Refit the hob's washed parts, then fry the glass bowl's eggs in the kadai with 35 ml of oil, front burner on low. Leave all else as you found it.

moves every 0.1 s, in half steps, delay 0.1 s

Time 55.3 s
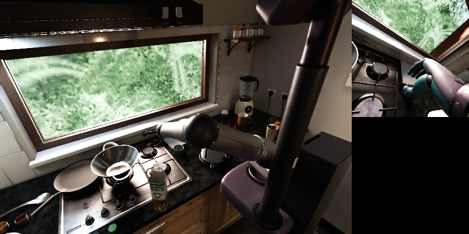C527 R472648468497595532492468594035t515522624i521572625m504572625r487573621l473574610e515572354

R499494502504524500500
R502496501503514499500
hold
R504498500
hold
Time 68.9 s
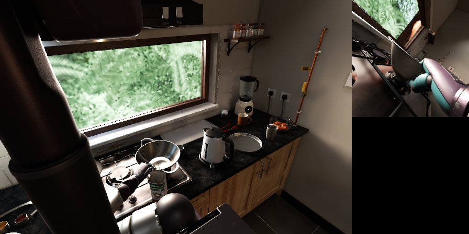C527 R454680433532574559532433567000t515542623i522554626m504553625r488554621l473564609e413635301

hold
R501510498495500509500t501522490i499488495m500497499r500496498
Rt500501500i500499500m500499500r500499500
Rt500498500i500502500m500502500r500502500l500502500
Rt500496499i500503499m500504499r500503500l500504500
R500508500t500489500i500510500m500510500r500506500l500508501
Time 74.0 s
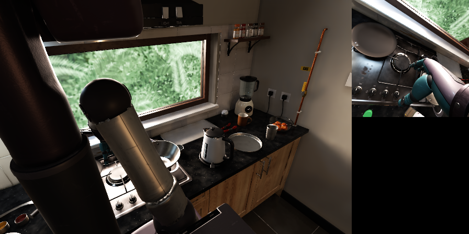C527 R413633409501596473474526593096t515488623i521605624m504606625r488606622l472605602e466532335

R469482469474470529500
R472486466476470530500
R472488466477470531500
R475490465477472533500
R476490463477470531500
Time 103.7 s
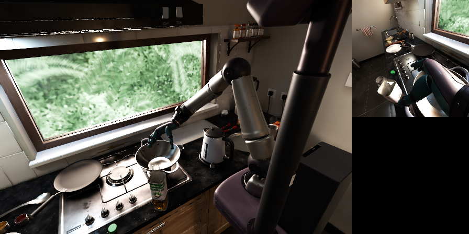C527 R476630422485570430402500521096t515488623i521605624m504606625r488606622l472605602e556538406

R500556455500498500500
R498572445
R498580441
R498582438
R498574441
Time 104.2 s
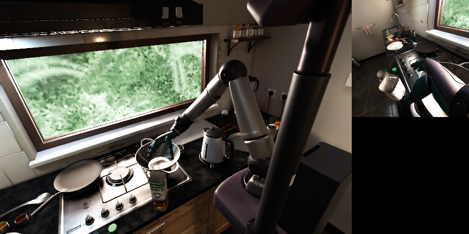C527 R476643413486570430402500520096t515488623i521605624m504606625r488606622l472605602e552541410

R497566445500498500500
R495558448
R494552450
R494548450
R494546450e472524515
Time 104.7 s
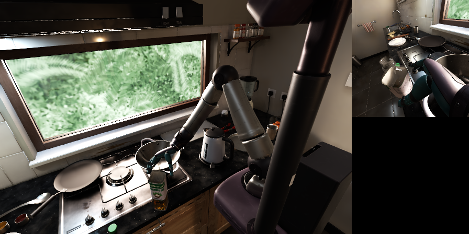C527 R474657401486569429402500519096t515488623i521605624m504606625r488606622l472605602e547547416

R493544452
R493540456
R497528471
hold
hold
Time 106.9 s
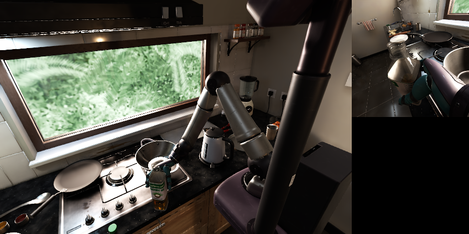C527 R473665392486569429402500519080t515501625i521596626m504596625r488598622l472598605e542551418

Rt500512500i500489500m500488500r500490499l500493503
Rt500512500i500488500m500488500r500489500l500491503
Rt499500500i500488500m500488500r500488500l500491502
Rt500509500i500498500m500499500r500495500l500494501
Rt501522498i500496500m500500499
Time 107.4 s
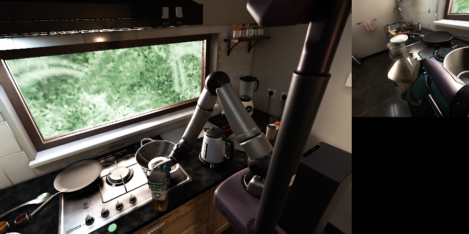C527 R473665392486569429402500519063t515505625i521584626m504584625r488583622l473586609e542551418

Rt502533495i500492499m500499499r500498500
Rt502528495i500489499m500495499
R503488499t501526495i500484499m500490499l500497500
R501470498
R501446498t501523496r500495500
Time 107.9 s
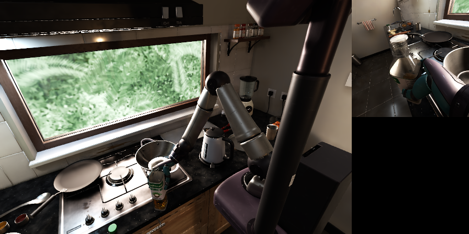C527 R473664392486570429402500519055t515515624i521584625m504585625r488584622l472583609e543550418

R503426499
R504414500
R504410500
R503410499
R504410502
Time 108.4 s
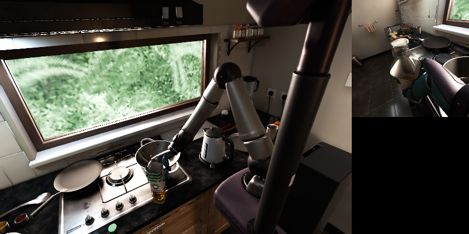C527 R473648392486570430402500519054t514515624i521583625m504584625r487583622l472582609e551539407

R505412507497504496500
R512412517493510487500
R519422530488514478500
R524440541486518470500
R526462547483522467500
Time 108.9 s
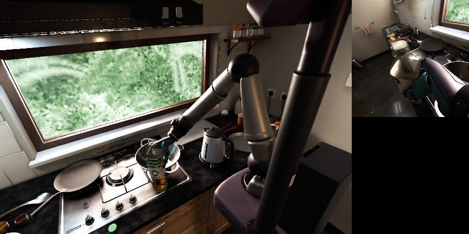C527 R475631396488567427404511526054t514515624i521583625m504584625r487583622l472582609e559532394

R526482551482524464500t504523496r500495499
R527492552482526464500
R529498553482524464500
R530498551482524464500
R529498548482524464500
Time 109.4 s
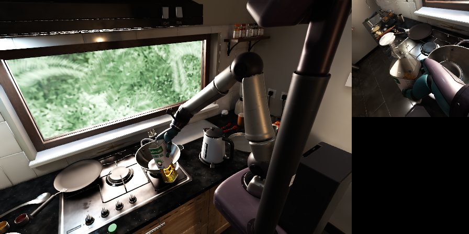C527 R480629407492560421417539539054t515515624i521583625m504584625r487583621l472582609e559532393

R528498550482524464500
R528498550482524464500
R527498549481524466500
R525502548480524465500
R518510545479524467500
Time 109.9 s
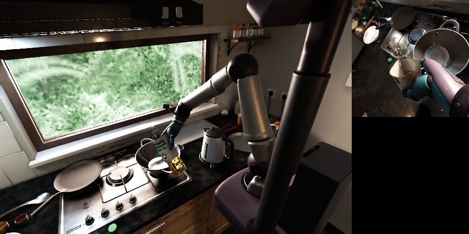C527 R485629418491552415438564545054t515515624i521583625m504584625r487583621l472582609e556533396

R508522538476524468500
R496534529472524470500
R487542525471526474500
R485546521468526475500e449542548
R485546521468526475500
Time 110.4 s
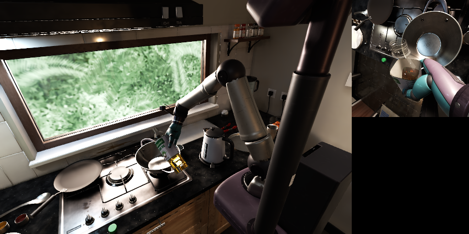C527 R484636424485537408462583540054t515515624i521584625m504584625r487583621l472582609e548540405

R484546519468524475500
R485544521470524476500
R486540518471522477500
R489532517476520481500
R493522510482516486500
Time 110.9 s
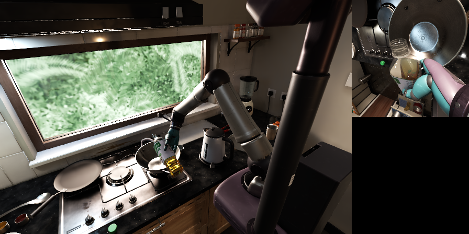C527 R479645429474521406483595526054t515515624i521584625m504584625r487583621l472582609e539549414

R497512505
hold
R503498499498500499500
hold
hold
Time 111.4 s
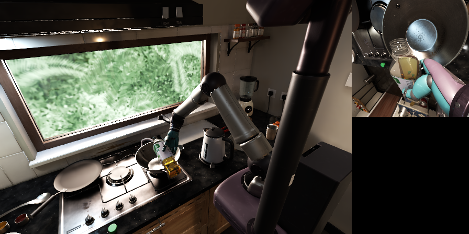C527 R479646429471518406487597523054t515515624i521584625m504584625r487583621l472582609e538551416

R506498501491500495500
R513498502486500493500
R516498504479500489500
R515498505480500490500
R510498503484500492500t501526494i500484498m500490499r500496500l500496500
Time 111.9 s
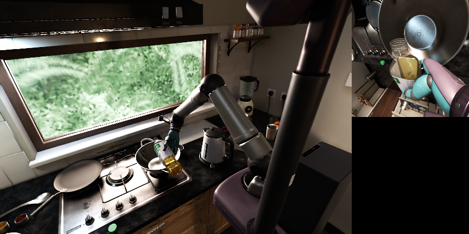C527 R480646430471511405492599514054t516515624i521584625m504584625r487583621l472582609e537554418

hold
R504496497
hold
hold
hold
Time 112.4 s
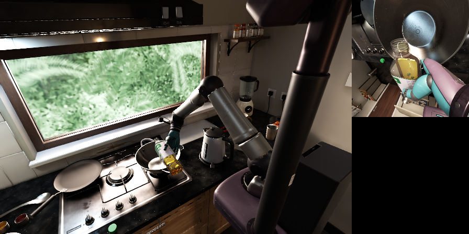C527 R481646430472508404494599510053t514516624i521584625m504584625r487584622l472578609e537556420

hold
hold
R503498499500500500500
hold
hold
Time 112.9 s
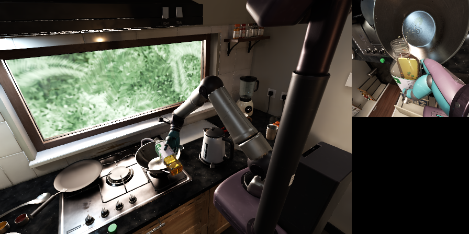C527 R481646430472509405494599511053t514516624i521584625m504584625r487584622l472578609e537556419

hold
hold
hold
hold
hold
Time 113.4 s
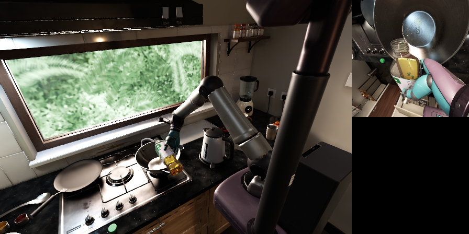C527 R481646430472509405494599511053t514516624i521584625m504584625r487584622l472578609e537556419

hold
hold
R503496499498500499500
hold
hold
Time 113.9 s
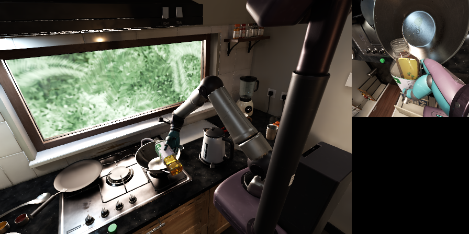C527 R481646430472508404494599510053t514516624i521584625m504584625r487584622l472578609e536556420

R503498499498500499500
hold
hold
hold
hold
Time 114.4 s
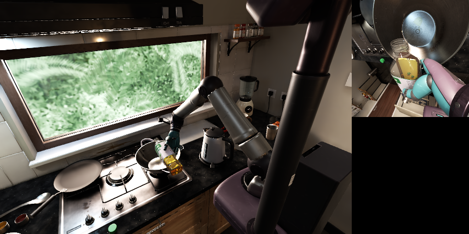C527 R480646430472508404495599510053t514516624i521584625m504584625r487584622l472578609e536556420

hold
hold
hold
hold
R504496500498500499500
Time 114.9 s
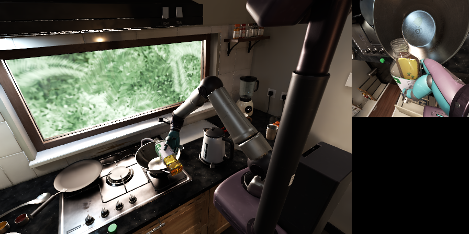C527 R480646430472508404495599510053t514516624i521584625m504584625r487584622l472578609e536556420

R504496500496500498500
hold
hold
hold
hold
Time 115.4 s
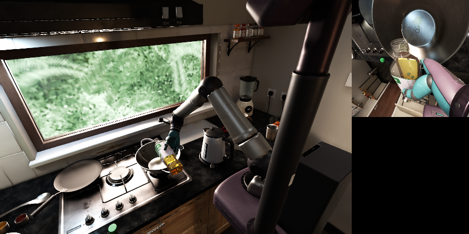C527 R481646430472507404495600509053t514516624i521584625m504584625r487584622l472578609e536556420

hold
hold
hold
hold
hold
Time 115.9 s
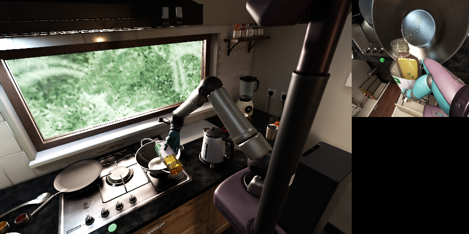C527 R481646430472507404495600509053t514516624i521584625m504584625r487584622l472578609e536556420

hold
hold
hold
R504496497498500499500
hold
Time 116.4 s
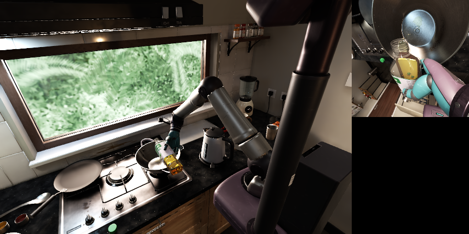C527 R481646430472507404496600509053t514516624i521584625m504584625r487584622l472578609e536556420

hold
R503498499
hold
hold
hold
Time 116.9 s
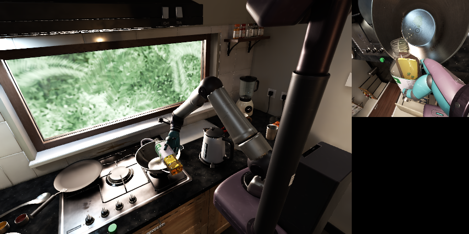C527 R481646430472507404496600508053t514516624i521584625m504584625r487584622l472578609e536556420

hold
hold
hold
hold
hold
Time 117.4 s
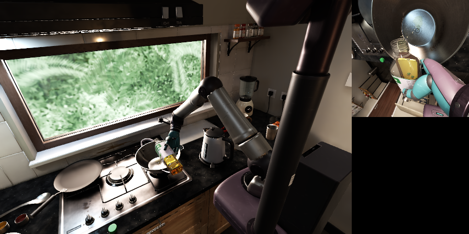C527 R481646430472507404496600508053t514516624i521584625m504584625r487584622l472578609e536556420

hold
hold
R503496499498500499500
hold
hold
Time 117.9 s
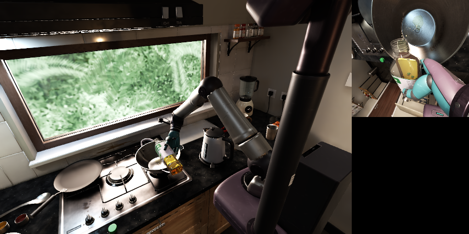C527 R481646430472506404496600508053t514516624i521584625m504584625r487584622l472578609e536557420

hold
hold
hold
hold
hold
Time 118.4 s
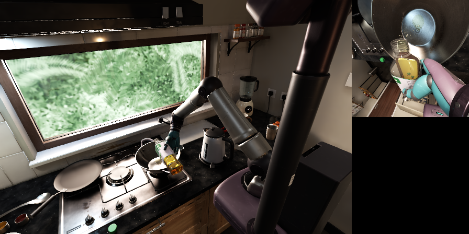C527 R481646430472506404496600508053t514516624i521584625m504584625r487584622l472578609e536557420

hold
hold
hold
R503498499498500499500
hold
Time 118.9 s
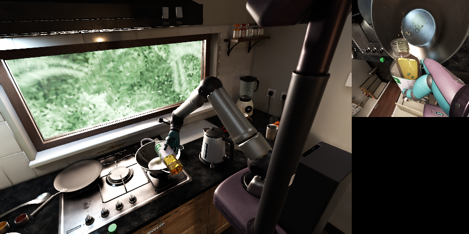C527 R481646430472506404496600508053t514516624i521584625m504584625r487584622l472578609e536557420

hold
hold
hold
hold
R504496497
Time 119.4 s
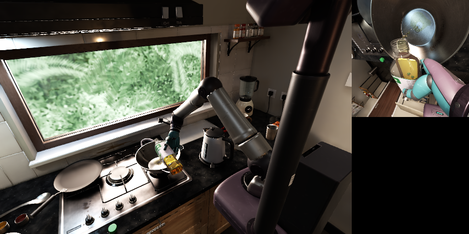C527 R481646430472506404497600507053t514516624i521584625m504584625r487584622l472578609e536557420

hold
hold
hold
R504496500
hold
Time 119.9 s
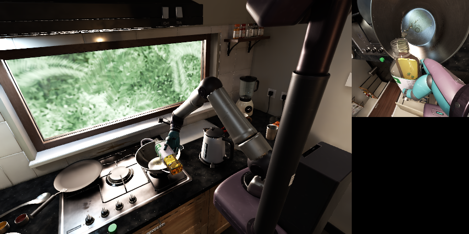C527 R481646430472506404497600507053t514516624i521584625m504584625r487584622l472578609e536557420

hold
hold
hold
hold
hold
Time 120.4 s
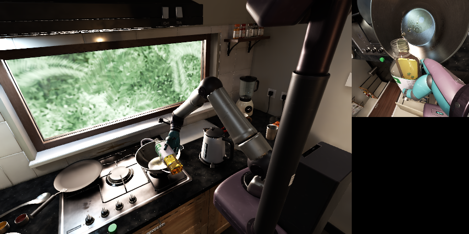C527 R481646430472506404497600507053t514516624i521584625m504584625r487584622l472578609e536557420

hold
hold
hold
hold
hold
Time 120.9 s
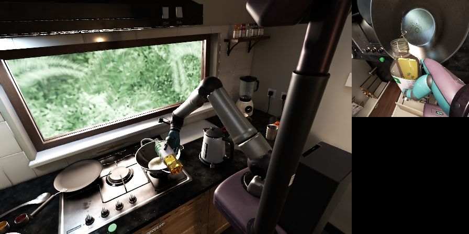C527 R481646430472506404497600507053t514516624i521584625m504584625r487584622l472578609e536557420

hold
hold
hold
hold
hold
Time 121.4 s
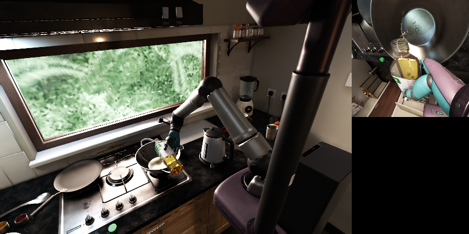C527 R481646430472506404497600507053t514516624i521584625m504584625r487584622l472578609e536557420

hold
hold
hold
hold
hold
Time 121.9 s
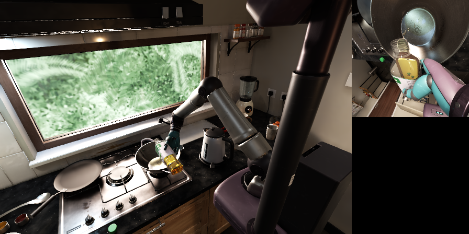C527 R481646430472506404497600507053t514516624i521584625m504584625r487584622l472578609e536557420

hold
hold
hold
hold
hold
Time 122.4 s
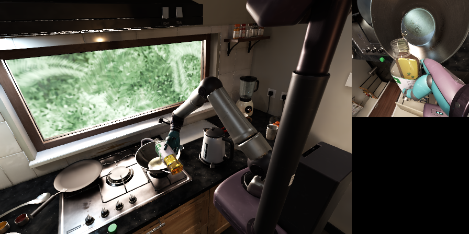C527 R481646430472506404497600507053t514516624i521584625m504584625r487584622l472578609e536557420

hold
hold
hold
hold
hold
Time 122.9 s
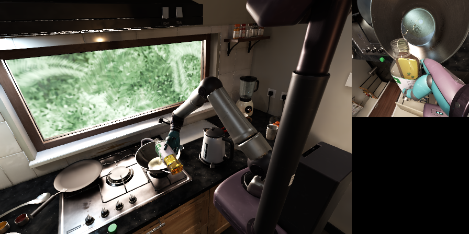C527 R481646430472506404497600507053t514516624i521584625m504584625r487584622l472578609e536557420

hold
hold
hold
hold
hold
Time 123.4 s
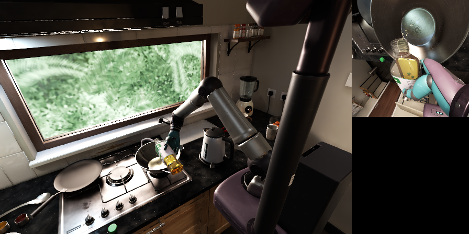C527 R481646430472506404497600507053t514516624i521584625m504584625r487584622l472578609e536557420

hold
hold
hold
hold
hold
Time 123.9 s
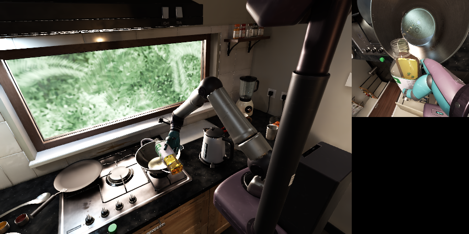C527 R481646430472506404497600507053t514516624i521584625m504584625r487584622l472578609e536557420

hold
hold
R503496499510500507500
R502494501522500514500
R502494501531500518500
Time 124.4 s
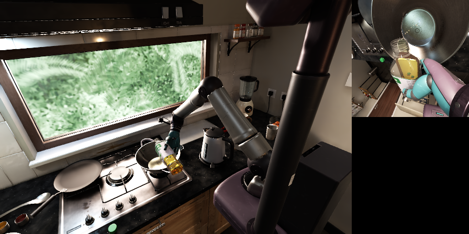C527 R481646430471510405493599512053t514516624i521584625m504584625r487584622l472578609e537555419

R502494501532500516500
R502496501523500512500
hold
Rt503526494i499483498r500496500
hold
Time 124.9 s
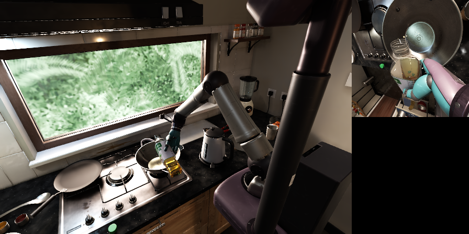C527 R480646431470522407485595527053t513516624i521584625m504584625r487584622l472578609e540550415

hold
hold
hold
hold
hold
